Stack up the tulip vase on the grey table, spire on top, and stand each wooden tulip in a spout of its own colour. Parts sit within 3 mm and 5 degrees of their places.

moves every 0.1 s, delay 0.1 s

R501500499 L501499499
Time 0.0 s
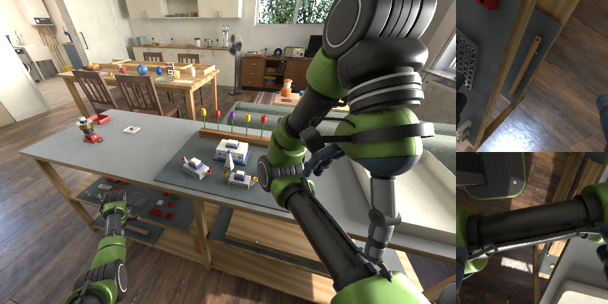C536 R545557290500600500489500599126t500425646i512574647m488574647e538582334 L374707374479588543506545411126t500575645i512426647m488426647e420641287 E493536

L504497495499503501500
L508494490498509502500
L514490483497516503500
L520487475496522504500
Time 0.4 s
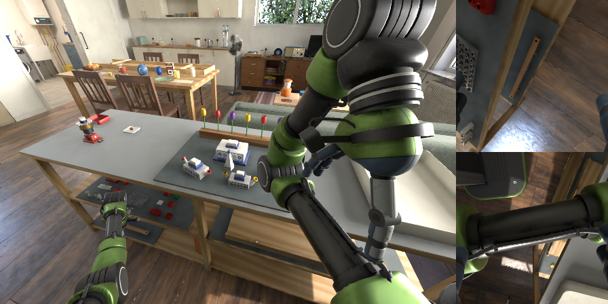C536 R545557290500600500489500599126t500425646i512574647m488574647e538582334 L376706371481588543498543410126t500575645i512426647m488426647e422644284 E493536

L525484470495527505500
L528483466494530506500
L529481465493532506500
L529482465493533506500
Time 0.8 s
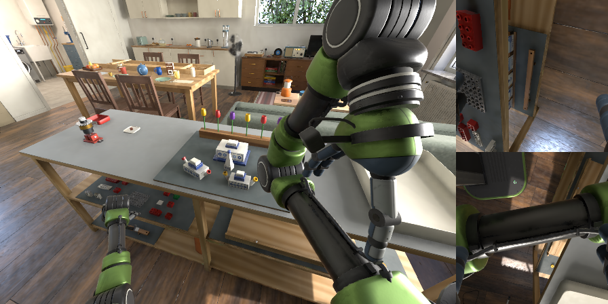C536 R545557290500600500489500599126t500425646i512574647m488574647e538582334 L385701361490590542466537413126t500575645i512426647m488426647e428653273 E493536

L529481465493533506500
L530482465493533506500
L528482466494531506500
L527484468494529506500
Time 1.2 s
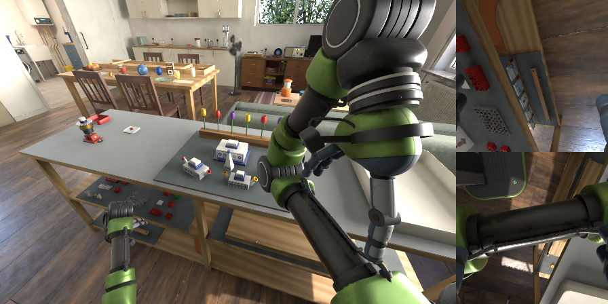C536 R545557290500600500489500599126t500425646i512574647m488574647e538582334 L394695350498593538434527430126t500575645i512426647m488426647e435659262 E493536

L523486473495525505500
L518489479496520504500
L511492486497513502500
hold
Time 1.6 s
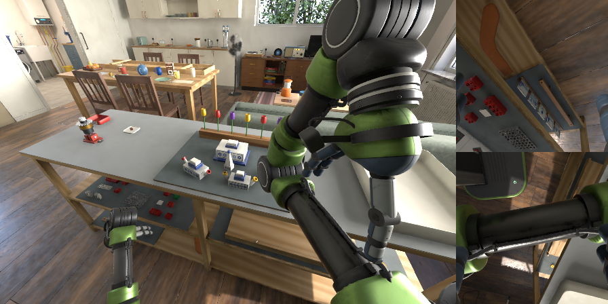C536 R545557290500600500489500599126t500425646i512574647m488574647e537583334 L401691342503594533417520448126t500575645i512426647m488426647e438662254 E493536

L502498497
L501499499500501500500
hold
hold
R500499499
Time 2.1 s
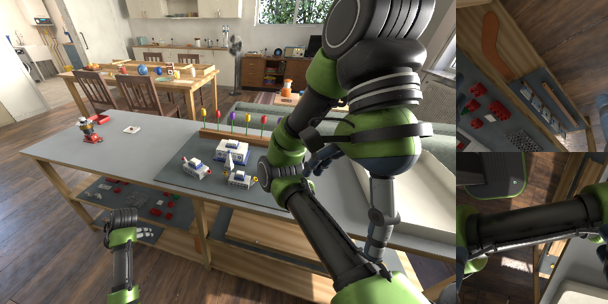C536 R545557290500600500489500599126t500425646i512574647m488574647e538583334 L401691341503595532416520450126t500575645i512426647m488426647e438662254 E493536

R500496499e500498500 L500496499e500497501
R500491499e500493500 L500491499e500492501
R501485499e501487500 L500485499e500485501
R501479498e501480500 L500478500e500479501
R501473498e501475500 L500472500e500475502
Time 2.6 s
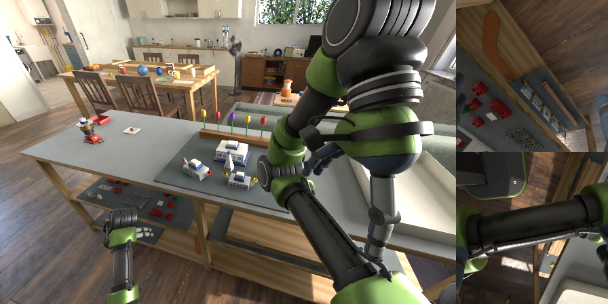C536 R545557290500600500489500599126t500425646i512574647m488574647e538581334 L401690341503595532416520450126t500575645i512426647m488426647e438661254 E493536

R500468499e500469501 L500467500e499473503
R500469499e500470500 L501468499e499473502
R500471499e500472500 L501471499e500473502
R501473499e500474500 L501473499e500473501
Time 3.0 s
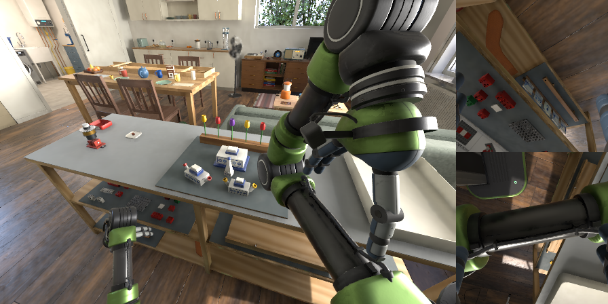C536 R545555290500600500489500599126t500425646i512574647m488574647e537579334 L401689341503595532416520450126t500575645i512426647m488426647e438661254 E493536

R501473499e501474500 L500472499e500473501
R501474499e501475500 L500473499e500473501
R500473499e500475500 L500473500e500473501
R500474498e500476500 L500474500e500473501
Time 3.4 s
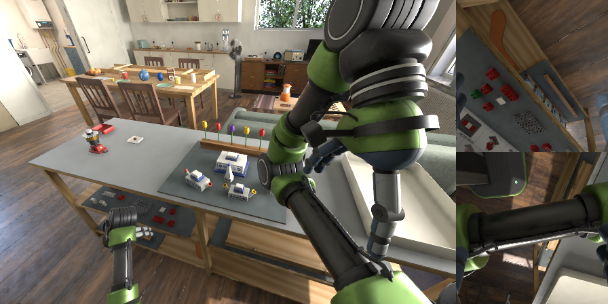C536 R545555290500600500489500599126t500425646i512574647m488574647e537579334 L401689341503595532416520450126t500575645i512426647m488426647e438661254 E493536

R500473498e500474500 L500473500e500473501
R501474499e501476500 L500473499e500473501
R501473499e501475500 L500473499e500473501
R501473499e501475500 L500472499e500473501
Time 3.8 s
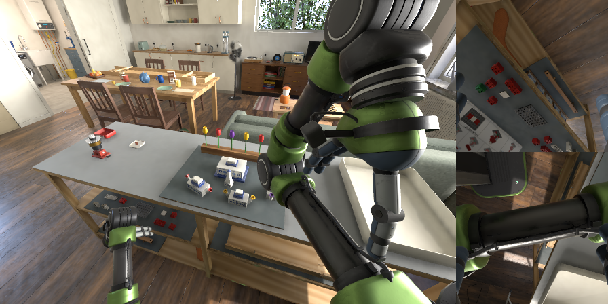C536 R545555290500600500489500599126t500425646i512574647m488574647e538580334 L401689341503595532416520450126t500575645i512426647m488426647e438661254 E493536

R500473499e500475500 L501473499e500473501
R500474499e500475500 L501473499e500473501
R500473499e500475500 L501473499e500473501
R501474498e501475500 L500473499e500473501
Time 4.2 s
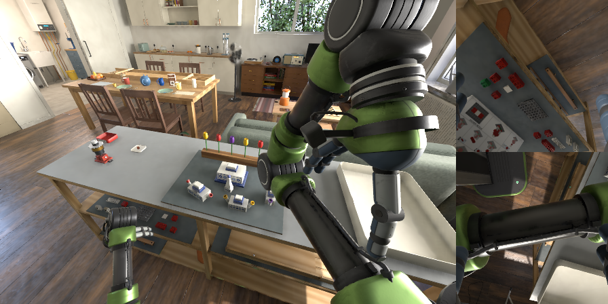C536 R545555290500600500489500599126t500425646i512574647m488574647e537580334 L402689341503595532416520450126t500575645i512426647m488426647e438661254 E493536

R501473498e501474500 L500472499e500473502
R501474498e501475500 L500473499e500473501
R501475499e500477500 L500475500e500473501
R500479499e500481499 L500479500e500473500
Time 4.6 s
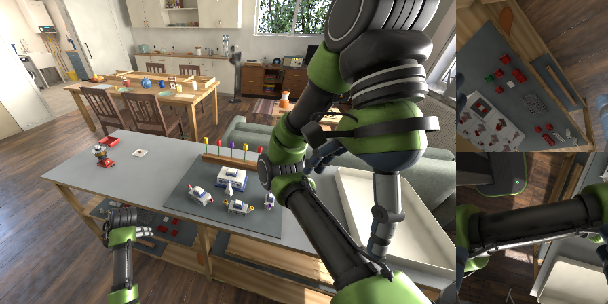C536 R545555290500600500489500599126t500425646i512574647m488574647e537580334 L401689341503595532416520450126t500575645i512426647m488426647e438661254 E493536

R500485499 L500485499e500480500
Le500488500
L501496499
hold
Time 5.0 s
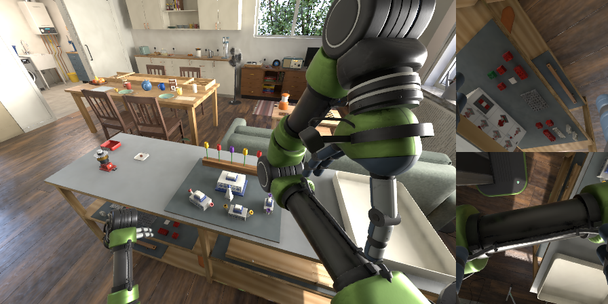C536 R545557290500600500489500599126t500425646i512574647m488574647e537583334 L401691341503595532416520450126t500575645i512426647m488426647e438662254 E493536

hold
hold
hold
R501498498 L500498499
R501494499e501496500 L500494499e500495501
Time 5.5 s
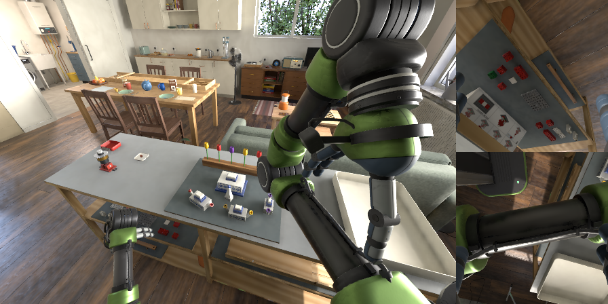C536 R545557290500600500489500599126t500425646i512574647m488574647e537582334 L402691341503595532416520450126t500575645i512426647m488426647e438662254 E493536

R501489499e501490500 L500488499e500489501
R501482499e501484500 L500482499e500482501
R501476498e500478500 L500476499e500477502
R501470498e500472500 L500470499e499474503
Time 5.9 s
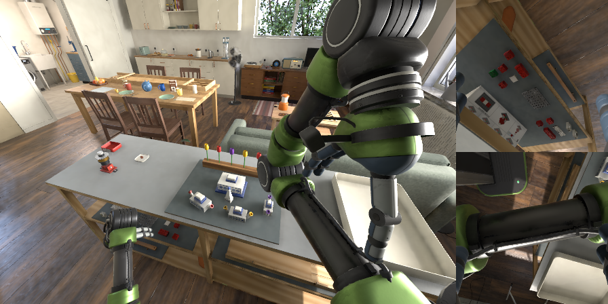C536 R545557290500600500489500599126t500425646i512574647m488574647e538582334 L401690341503595532416520450126t500575645i512426647m488426647e438662254 E493536

R500468498e500470500 L501467499e499473503
R500470499e500471500 L501469499e499473503
R500472499e500474500 L501471499e500473502
R501473499e501475500 L500472499e500473502
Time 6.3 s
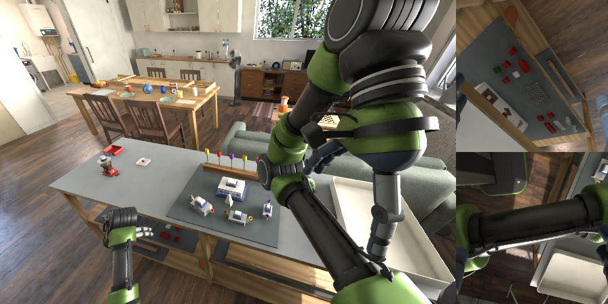C536 R545555290500600500489500599126t500425646i512574647m488574647e537581334 L402689341503595532416520450126t500575645i512426647m488426647e438662254 E493536

R501472499e501474500 L500472499e500473502
R501473498e501475500 L500473499e500473501
R500473498e500475500 L500473499e500473501
R500474498e500476500 L500474499e500473501
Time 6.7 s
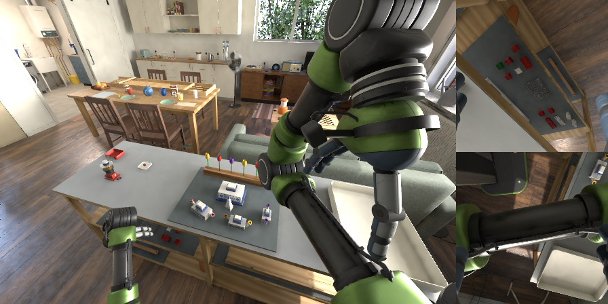C536 R545555290500600500489500599126t500425646i512574647m488574647e537580334 L401689341503595532416520450126t500575645i512426647m488426647e438662254 E493536

R500473499e500475500 L500473499e500473502
R501474499e501476500 L501473499e500473502
R501473499e501475500 L501472499e500473502
R501473499e501475500 L501472499e500473502
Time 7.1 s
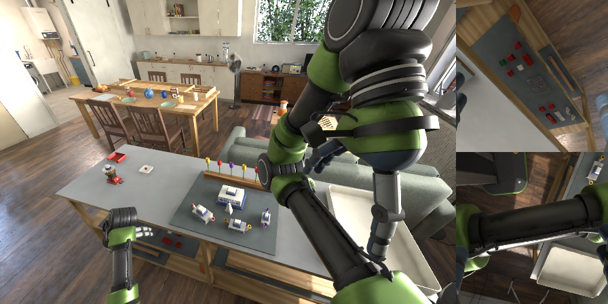C536 R545555290500600500489500599126t500425646i512574647m488574647e538581334 L402689341503595532416520450126t500575645i512426647m488426647e438662254 E493536

R501473498e500475500 L500473499e500473502
R501474498e500476500 L500474499e500473502
R500474498e500476500 L500474499e500473502
R500473499e500475500 L501473499e500473502
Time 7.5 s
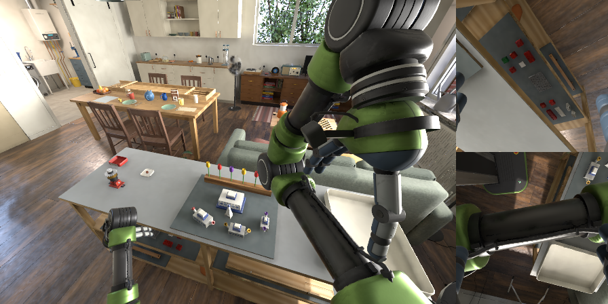C536 R545555290500600500489500599126t500425646i512574647m488574647e537581334 L401689341503595532416520450126t500575645i512426647m488426647e438662254 E493536

R500473499e500475500 L501473499e500473502
R501474499e501476500 L501473499e500473502
R501477498e501478500 L500475499e500473501
R501481498e501483499 L500480499e500474500
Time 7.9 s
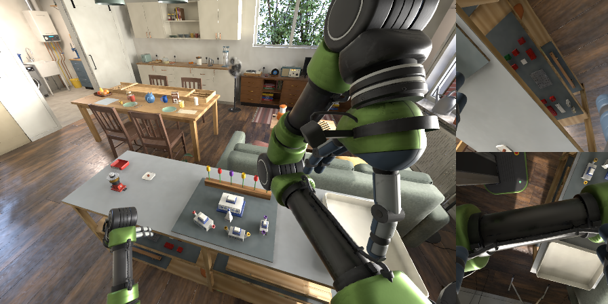C536 R545556290500600500489500599126t500425646i512574647m488574647e537581334 L402689341503595532416520450126t500575645i512426647m488426647e438662254 E493536

R501487498 L500487499e500481500
hold
hold
hold
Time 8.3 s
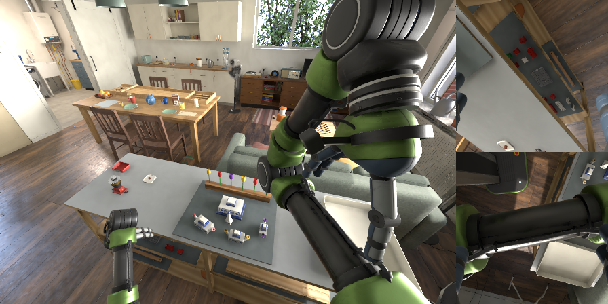C536 R545557290500600500489500599126t500425646i512574647m488574647e538583334 L401691341503595532416520450126t500575645i512426647m488426647e438662253 E493536

R498510502493497503500t500502500i500498500m500498500 L501497498499507500500t500497500i500503500m500503500
R496523504486494506500t500511500i500489500m500489500 L503496497498514500500t500489500i500511500m500511500
R494539505476492510500t500512500i500488500m500488500 L507494492496524500500t500488500i500512500m500512500
R493551504469491513500t500511500i500489500m500489500 L512492486495531501500t500489500i500511500m500511500
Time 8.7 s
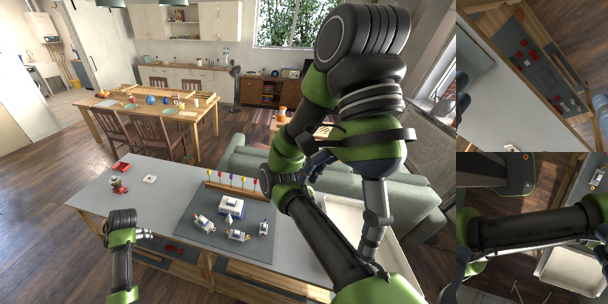C536 R543564291495599486483513598114t500434646i512565647m488565647e541595332 L402690340508595529410519461114t500566646i512435647m488435647e439662253 E493536

R493558500464491517500t500510499i500490499m500490499 L519488478494537502500t500489500i500511500m500511500
R493559494461493520500t500511500i500489500m500489500 L524485472494539504500t500489500i500511500m500511500
R493552485460495522500t500503500i500498500m500498500 L529481466494542505500t500497500i500502500m500502500
R492542478458498523500t500515501i500489501m500489501 L532479463494543507500t500485501i500511501m500511501
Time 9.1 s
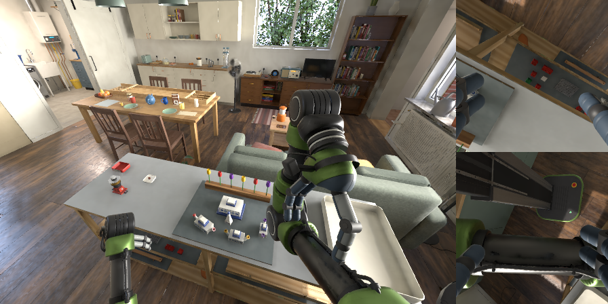C536 R540582289479581445468548582092t500445646i512554647m488554647e548630315 L409686332515597518401514502091t500555646i512446647m488446647e441664245 E493536

R491523475457500522500t500501500i500499500m500499500 L532480463493543509500t500499500i500501500m500500499
R490505477455503521500t500514500i500488500m500488500 L529482467494542511500t500486500i500511500m500511500
R490490483455505519500t500497499i500500499m500500499 L523486474494539511500t500503499i500499499m500500499
R489481491454507518500t500498499 L517490481495534511500t500491499i500507500m500507500
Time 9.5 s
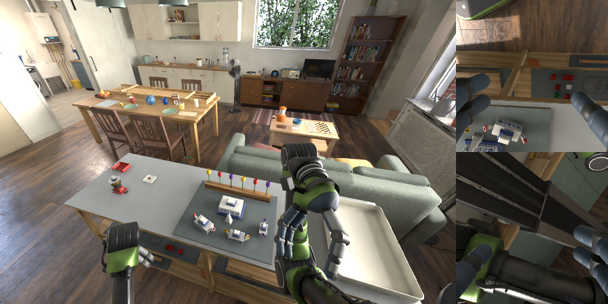C536 R536586281462536415453572551076t500454646i512547647m488547647e552652292 L419680321508600505412505548076t500546646i512453647m488453647e444666236 E493536

R489476501454509517500 L510494488496526509500t500506499i500497499m500497499
R489474510454511515500 L506496494498518506500m500497500
R489475520454513514500
R489477530454515512500i500501500m500501500 L501499498500504501500
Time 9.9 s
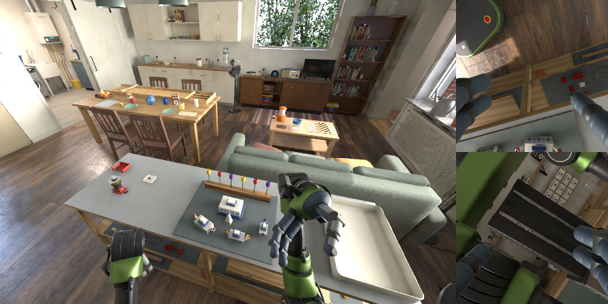C536 R532576283450481415443580516084t500449645i512550646m488550646e554661271 L422679318500600500427500568083t500551645i512451646m488450647e445666232 E493536

R489481541455518510500 Li500499500
R489486550455519508500
R490493558455521506500
R491499564456522504500
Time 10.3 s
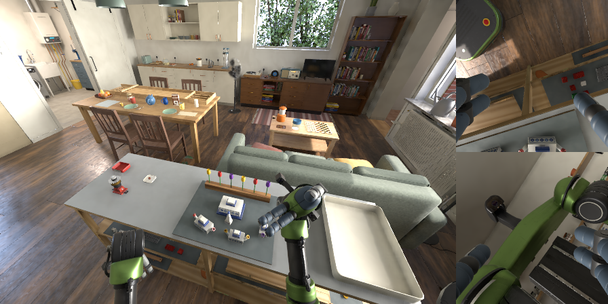C536 R529570300440438449434574487084t500449645i512550646m488550646e555665254 L422679318500600500428500569084t500552645i512450646m488450647e445666232 E493536

R493503568459522501500
R494505570462522499500
R495508571464522496500
R496511568467520495500
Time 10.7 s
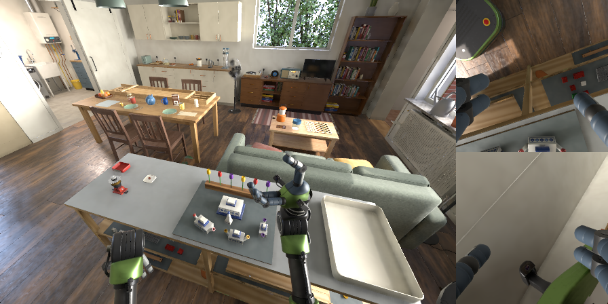C536 R526571325433426497429565473084t500449645i512550646m488550646e555666246 L422679318500600500427500569084t500552645i512450646m488450647e445666232 E493536

R497509548477514496500
R499505525487508498500
L500499499
R500499500
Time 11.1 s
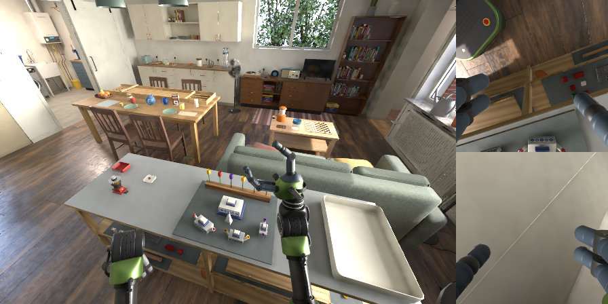C536 R525574338432430520427561469084t500449645i512550646m488550646e555666245 L422679318500600500427500569084t500552645i512450646m488450647e445666232 E493536

hold
R500499498
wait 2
R500498497
L501499498
hold
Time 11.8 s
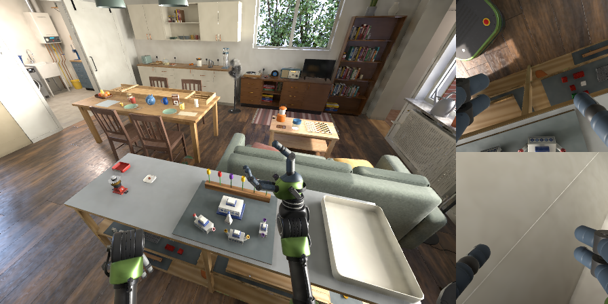C536 R525574338432430521427561469084t500449645i512550646m488550646e555666245 L422679318500600500427500569084t500552645i512450646m488450647e445666232 E493536

hold
hold
R500510520490506497500
R500521542479512493500
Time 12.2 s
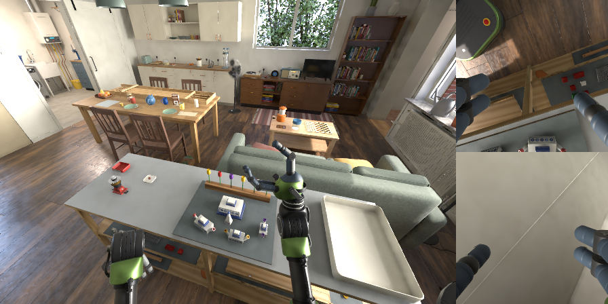C536 R525574338432430521427561469084t500449645i512550646m488550646e555666245 L422679318500600500427500569084t500552645i512450646m488450647e445666232 E493536

R500533556471516490500
R501539555470517488500
R502538543474514488500
R503532530480511490500
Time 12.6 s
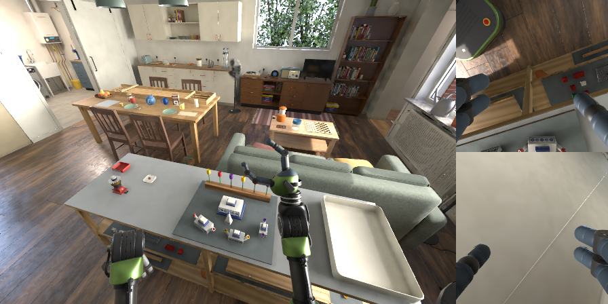C536 R525585356431448551428559463084t500449645i512550646m488550646e555666245 L422679318500600500427500569084t500552645i512450646m488450647e445666232 E493536

R503527521484508492500
R502523517487507493500
R501519513489506494500
R501512508493504496500
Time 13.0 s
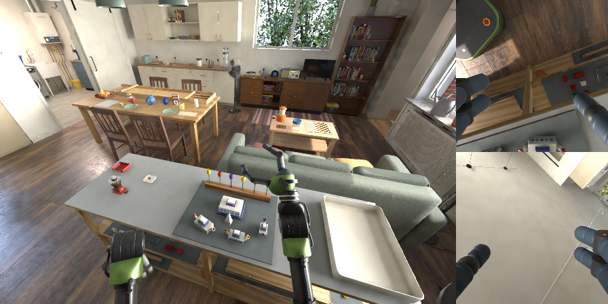C536 R526594364433466566430558459084t500449645i512550646m488550646e555666245 L422679318500600500427500569084t500552645i512450646m488450647e445666232 E493536

R501506504
hold
hold
hold
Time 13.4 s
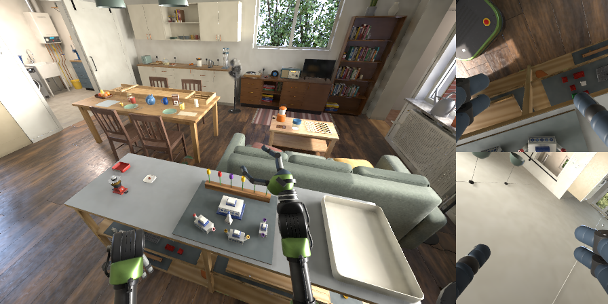C536 R526597366434470569430558458084t500449645i512550646m488550646e555666245 L422679318500600500427500569084t500552645i512450646m488450647e445666232 E493536

R503508504496503498500
R506518511491506496500
R510532517484510492500
R513543519479512490500
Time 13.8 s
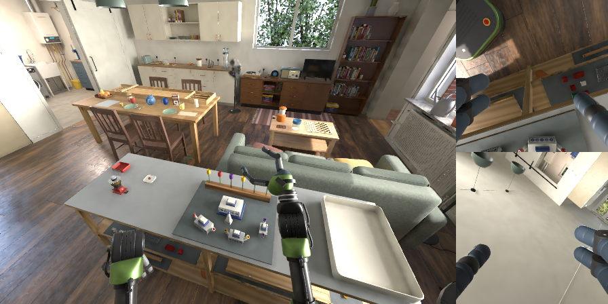C536 R528602370437479575430557457084t500449645i512550646m488550646e555666245 L422679318500600500427500569084t500552645i512450646m488450647e445666232 E493536

R516552518475513487500
R518557514473513486500
R520559509472512485500
R521560503471511485500
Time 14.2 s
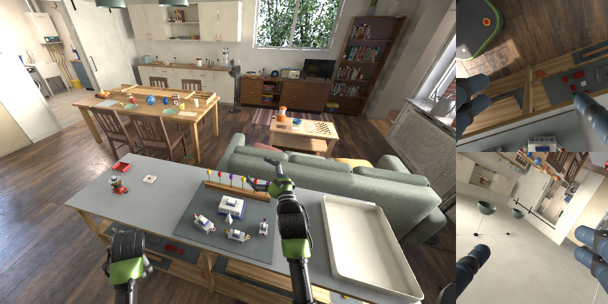C536 R534621376448512585431554451084t500449645i512550646m488550646e555666244 L422679318500600500427500569084t500552645i512450646m488450647e445666232 E493536

R521560497470510484500
R521559491470508484500
R520558485469506484500
R520557479469505484500
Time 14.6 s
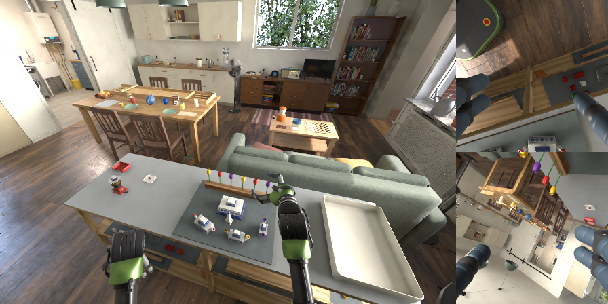C536 R541643374462548579435547440084t500449645i512550646m488550646e555666244 L422679318500600500427500569084t500552645i512450646m488450647e445666232 E493536

R520554472469504485500
R520552467469503485500
R521548462468502485500
R522544458468501484500
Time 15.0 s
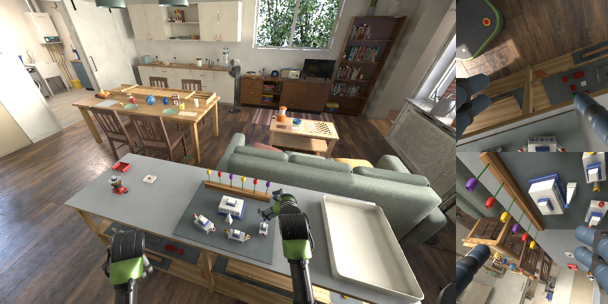C536 R548661364476578557440534428084t500449645i512550646m488550646e555666244 L422679318500600500427500569084t500552645i512450646m488450647e445666232 E493536

R523538454468501484500
R523533451468500485500
R522527450469500487500
R520521451471499489500
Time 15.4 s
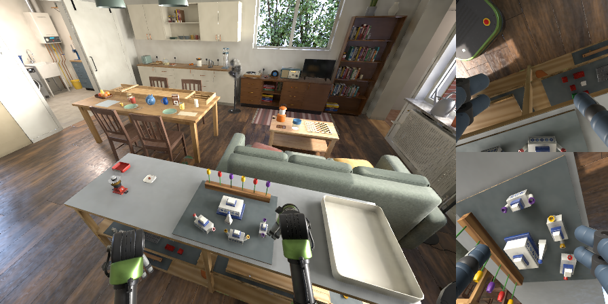C536 R556674347491596525444516419084t500449645i512550646m488550646e555666244 L422679318500600500427500569084t500552645i512450646m488450647e445666232 E493536

R515515458476499491500
R511509467482499493500
R506505480489500496500
hold
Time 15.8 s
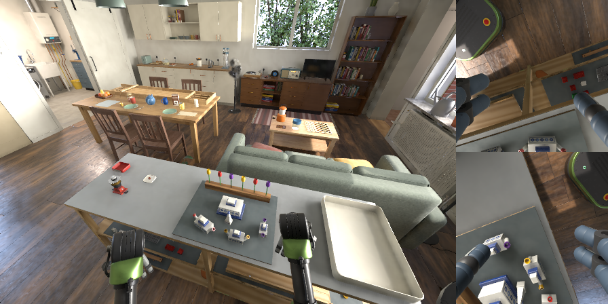C536 R560678335499600502445502416084t500449645i512550646m488550646e555666244 L422679318500600500427500569084t500552645i512450646m488450647e445666232 E493536

R501500496
hold
hold
hold
B505504495
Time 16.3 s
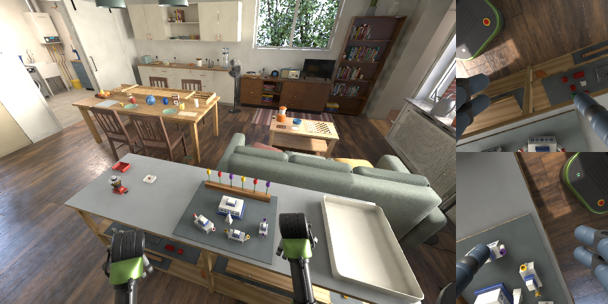C536 R561678334500600500445500417084t500449645i512550646m488550646e555666244 L422679318500600500427500569084t500552645i512450646m488450647e445666232 E493536

B514510487
B524517477
B533523468
B541528461
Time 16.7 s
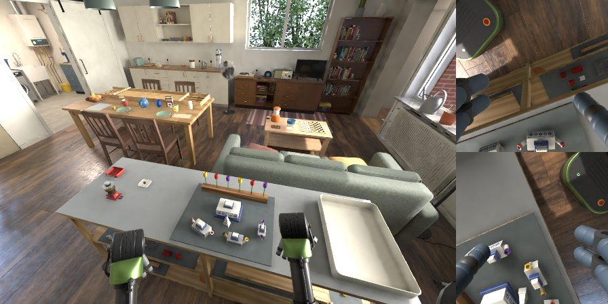C536 R560678335500600501445501417084t500449645i512550646m488550646e554666247 L421678319500600501427499569085t500552645i512450646m488450647e444666234 E493536

B547532455
B551535451
B553536449
B553536449
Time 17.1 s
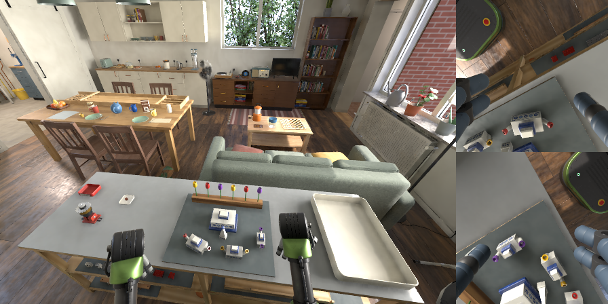C536 R561678334500600500445500417084t500449645i512550646m488550646e556666245 L422679318500600500427500569085t500552645i512450646m488450647e446666232 E493536

B552535450
B549533453
B544529458
B536525464
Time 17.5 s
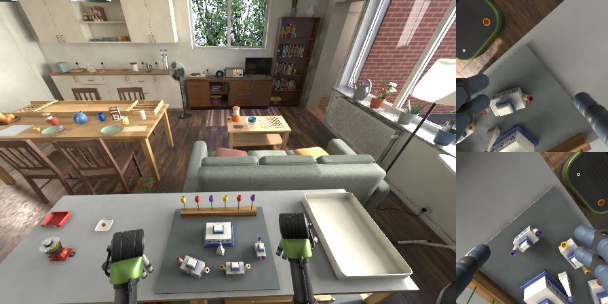C536 R561678334500600500445500417084t500449645i512550646m488550646e556666244 L422679318500600500427500569085t500552645i512450646m488450647e447666231 E493536

B528520472
B518514482
B509506491
hold
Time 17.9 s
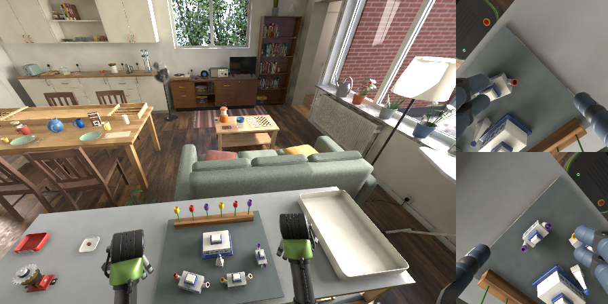C536 R561678333500600500445500417084t500449645i512550646m488550646e557666242 L423679317500600500427500569085t500552645i512450646m488450647e447666230 E493536

hold
hold
hold
L498501502
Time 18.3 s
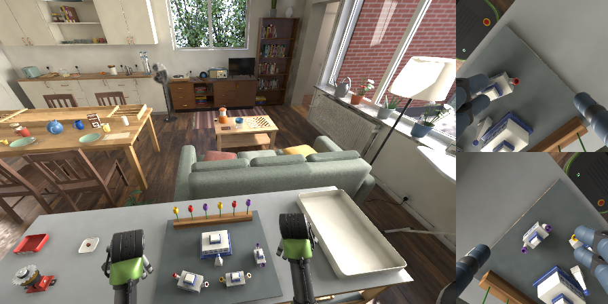C536 R560678335500600501445500417084t500449645i512550646m488550646e555666245 L421678318500600500427500569085t500552645i512450646m488450647e445666232 E493536

hold
hold
hold
hold
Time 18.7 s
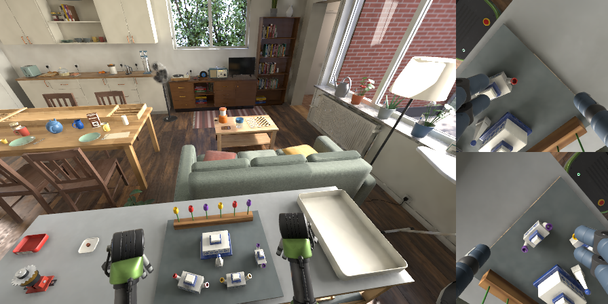C536 R561678334500600500445500417084t500449645i512550646m488550646e556666244 L422679318500600500427500569085t500552645i512450646m488450647e446666231 E493536

hold
hold
hold
E501504
